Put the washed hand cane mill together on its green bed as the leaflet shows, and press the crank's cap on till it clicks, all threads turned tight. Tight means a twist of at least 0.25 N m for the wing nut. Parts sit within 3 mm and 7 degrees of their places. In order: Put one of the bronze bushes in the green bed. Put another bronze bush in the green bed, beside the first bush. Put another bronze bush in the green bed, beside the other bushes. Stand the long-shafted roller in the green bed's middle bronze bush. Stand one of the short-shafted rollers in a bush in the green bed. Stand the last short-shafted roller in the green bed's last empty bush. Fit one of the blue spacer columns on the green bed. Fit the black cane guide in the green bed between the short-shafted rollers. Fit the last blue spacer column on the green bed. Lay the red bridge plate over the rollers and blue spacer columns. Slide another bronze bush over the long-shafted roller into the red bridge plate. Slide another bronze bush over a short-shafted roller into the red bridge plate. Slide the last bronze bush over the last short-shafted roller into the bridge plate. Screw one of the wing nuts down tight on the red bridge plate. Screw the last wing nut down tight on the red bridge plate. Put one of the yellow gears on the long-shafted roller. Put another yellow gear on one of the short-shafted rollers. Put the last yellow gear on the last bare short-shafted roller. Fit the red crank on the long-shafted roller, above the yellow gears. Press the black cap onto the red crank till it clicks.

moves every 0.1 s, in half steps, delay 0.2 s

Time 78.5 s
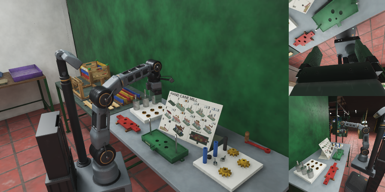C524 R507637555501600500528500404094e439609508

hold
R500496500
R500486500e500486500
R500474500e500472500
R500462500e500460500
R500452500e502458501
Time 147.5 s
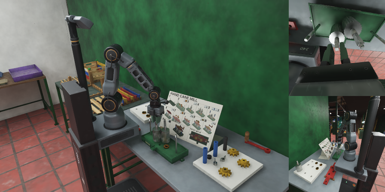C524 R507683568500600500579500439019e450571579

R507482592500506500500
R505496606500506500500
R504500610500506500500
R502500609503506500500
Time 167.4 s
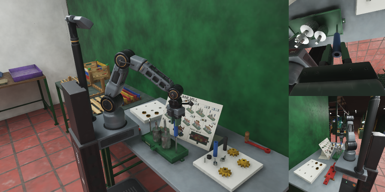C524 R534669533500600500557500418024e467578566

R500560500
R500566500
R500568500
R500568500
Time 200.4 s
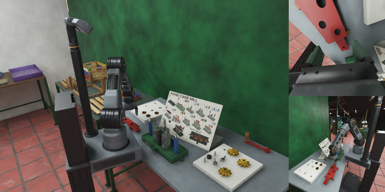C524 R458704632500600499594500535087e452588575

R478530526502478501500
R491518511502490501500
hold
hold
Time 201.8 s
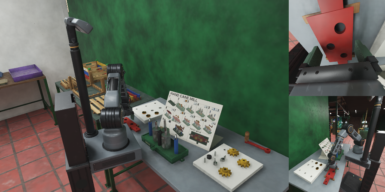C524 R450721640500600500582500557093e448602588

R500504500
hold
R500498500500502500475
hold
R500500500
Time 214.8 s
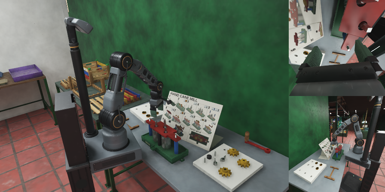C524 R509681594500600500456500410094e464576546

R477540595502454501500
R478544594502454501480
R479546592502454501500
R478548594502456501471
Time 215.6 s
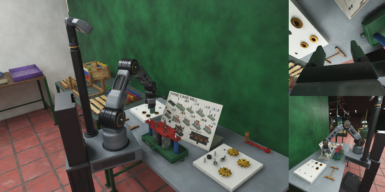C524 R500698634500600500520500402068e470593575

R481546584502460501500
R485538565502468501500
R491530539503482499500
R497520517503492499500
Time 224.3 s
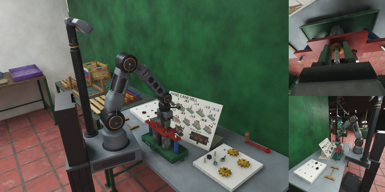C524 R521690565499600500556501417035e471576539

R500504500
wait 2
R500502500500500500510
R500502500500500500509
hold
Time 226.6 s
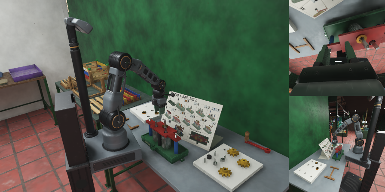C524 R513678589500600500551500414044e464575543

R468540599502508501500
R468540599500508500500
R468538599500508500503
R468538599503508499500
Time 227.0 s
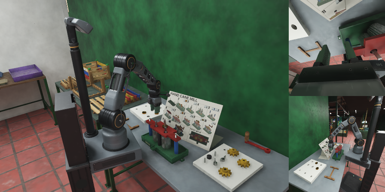C524 R506686610500600500546500411044e468581557

R470540600503508499500
R471540599502508501500
R468540599500508500500
R468540599500508500500
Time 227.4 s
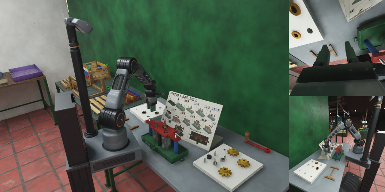C524 R499693631500600500540500408047e469590572

R468540599503508499500
R470540600503508499500
R470540596502508501500
R472538592500506500500
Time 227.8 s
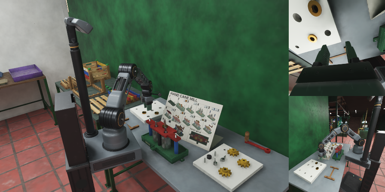C524 R493701651500600499535499406047e467603585

R478534573500504500500
R485530547503504499500
R493520524
R498510511
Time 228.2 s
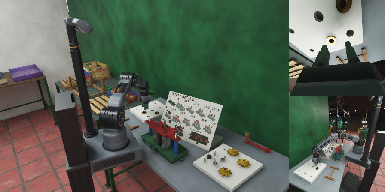C524 R487709670500600499530499405047e465622596

hold
hold
hold
hold
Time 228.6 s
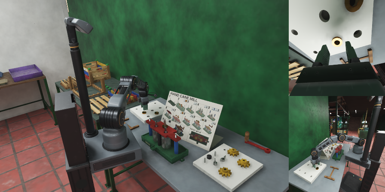C524 R486711673500600500529500404047e465626598

R497512498
R494524499
R494538499
R496542500
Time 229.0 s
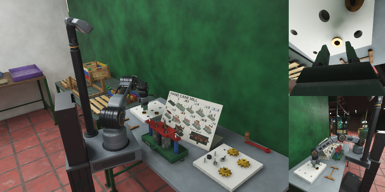C524 R485713673500600500529500404047e465626598

R497536498
R498524499
R500512500
hold
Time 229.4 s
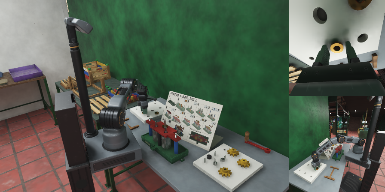C524 R484721673500600500529500404047e464631599

hold
R500500500500500500480
hold
hold
hold
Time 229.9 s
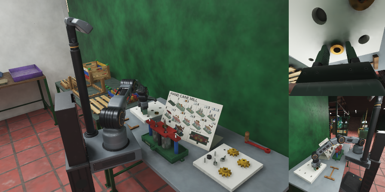C524 R484722673500600500529500404047e464632600

hold
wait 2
R501500498500500500491
hold
hold
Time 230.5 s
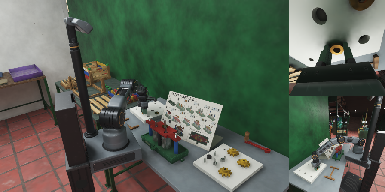C524 R484722673500600500529500404034e464632600

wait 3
R500492500
R500482500
R500470500
R499460497
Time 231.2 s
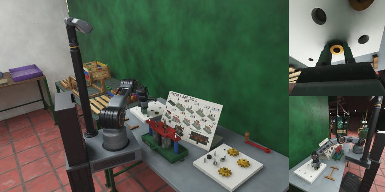C524 R484721673500600500529500404034e464632600

R505448480
R510440455
R516444428
R519454407
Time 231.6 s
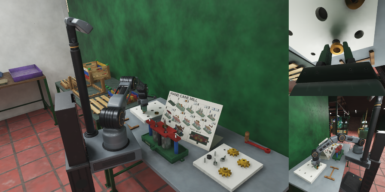C524 R485714671500600500529500404034e464625598

R523460397
R524460396497500501500
R523460397
R523462397
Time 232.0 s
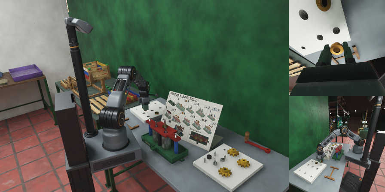C524 R488703654500600501529501404034e466605587

R521462396
R523462397
R522460399
R523460397
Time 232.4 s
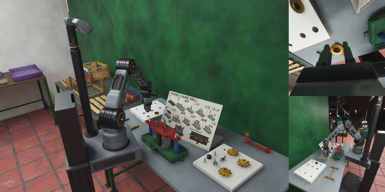C524 R493695632500600500529500404034e466590573

R523462397
R523462397
R522464399
R522464399
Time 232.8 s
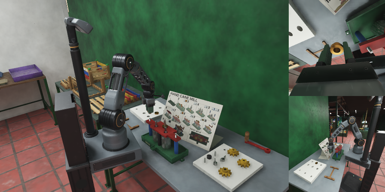C524 R498687611500600500529500404034e464580557

R524468398
R524470398
R522474402
R519478412
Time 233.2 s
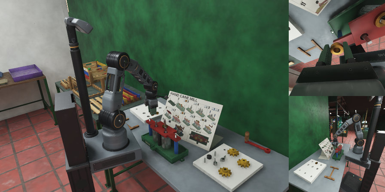C524 R502679590500600500530500404034e459573541

R515492435
R510504462499500502500
R505506484
hold
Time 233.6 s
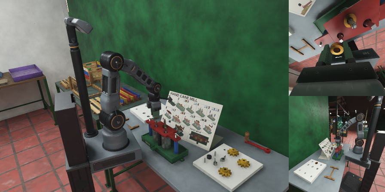C524 R506675571500600500529500404034e453571532

hold
hold
hold
hold
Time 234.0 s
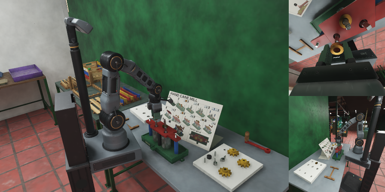C524 R507676569500600500529500404034e454571532

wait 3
R501506498501500498500
R501512498
R501516498
R500514500
R500514500
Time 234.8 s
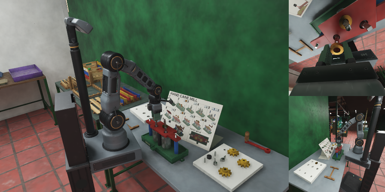C524 R507678569500600500530500404034e454571532

R500512500
R500508500
hold
hold
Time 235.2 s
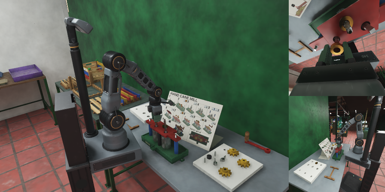C524 R507681569500600500529500404034e456572534

hold
R500512500
R500524500
R500528500
R500526500
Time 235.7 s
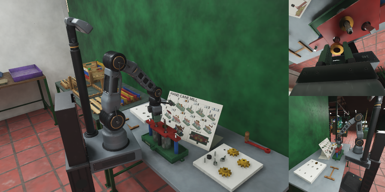C524 R507682569500600500529500404034e457572534

R500522500
R502516501
R500514500
R499516502
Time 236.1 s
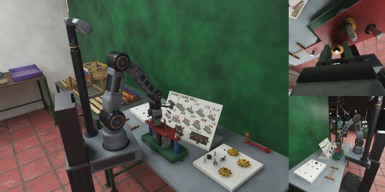C524 R507688569500600500529500404034e461573537

R500516500501500498500
R500516500
hold
hold
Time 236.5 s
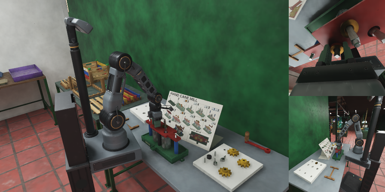C524 R507691569501600500529500404034e464574539

hold
R500502500500500500510
hold
hold
hold
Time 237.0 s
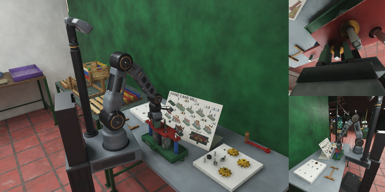C524 R507692569501600500529500404034e464574539

hold
hold
R500492500
R500476500
R500460500
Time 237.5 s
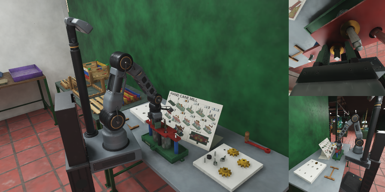C524 R507692569501600500529500404044e465574539

R502448501
R503446515500498500500
R502452536500494500500
R503470562499488502500
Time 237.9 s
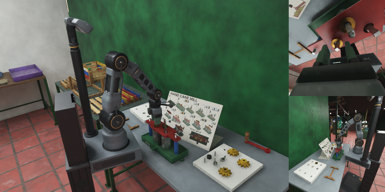C524 R507683570501600501529500404044e459572535

R505494586499484502500
R506510601500482500500
R505512607502482501500
R503512606502482501500
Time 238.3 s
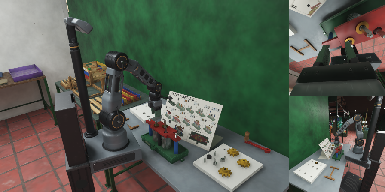C524 R508678584501600500538500408044e459573538

R504512604500482500500
R506514605500482500500
R506514605502480501500
R506514605502480501500
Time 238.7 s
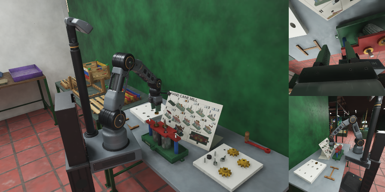C524 R508681607500600500550499413044e466578552

R505512607503482499500
R505518607501482498500
R505526602500480500500
R506538598502480501500
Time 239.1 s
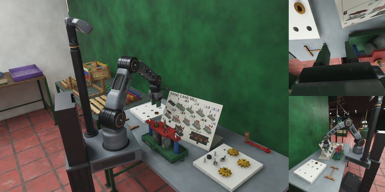C524 R509684629500600500561500421044e471587566

R506550594502484501500
R504560588502486501503
R506570582501488498500
R505572575501488498500
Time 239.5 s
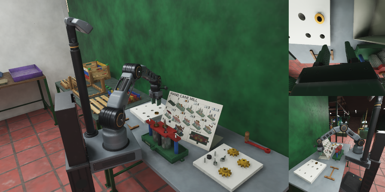C524 R510692649500600499571500430044e474601580

R505570568502488501500
R506558554502490501500
R503544534503494499500
R503528515
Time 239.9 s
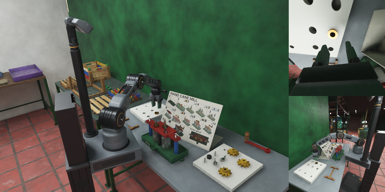C524 R511706664499600499577500436047e477622592

R501512505
hold
R502500501500500500500
R501500498
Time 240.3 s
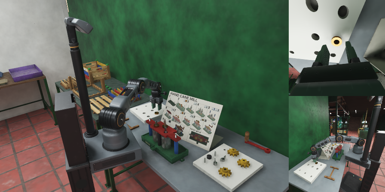C524 R511711667500600500578500438047e477632595

hold
hold
hold
R498512499
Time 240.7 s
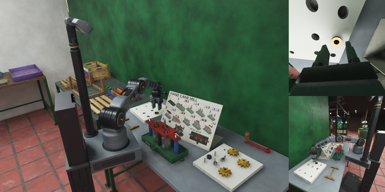C524 R511711667500600500578500438047e477632595

R497526498
R495538497
R497540498
R498534499
R498526499
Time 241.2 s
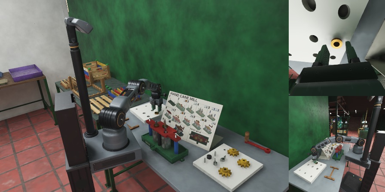C524 R510716667500600500578500438047e477634596

R500512500
hold
R500500500
R500500500500500500480
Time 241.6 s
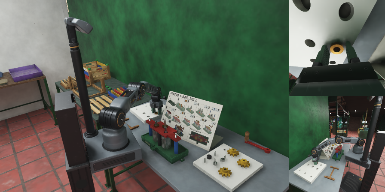C524 R510722667500600500578500438047e477637596

hold
hold
hold
hold
hold
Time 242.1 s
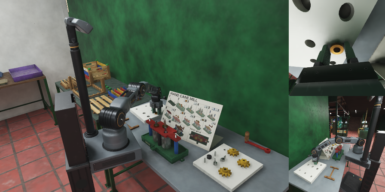C524 R510722667500600500578500438038e477638596

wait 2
R501492498500500500490
R501482498
R500470500
R499460497
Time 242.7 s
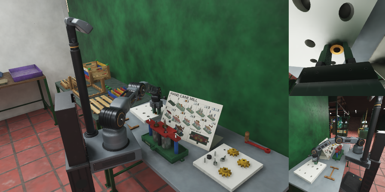C524 R510721667500600500578500438035e477637596

R500440488
R502424473
R504414454
R506414439
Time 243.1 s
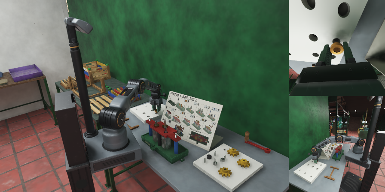C524 R510713666500600500578500438035e477630595

R505414431
R506414430
R505418427
R507426421
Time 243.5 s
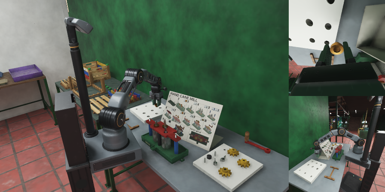C524 R511695655500600501578500438035e476609586

R508440410
R508452403
R507468396
R508480391
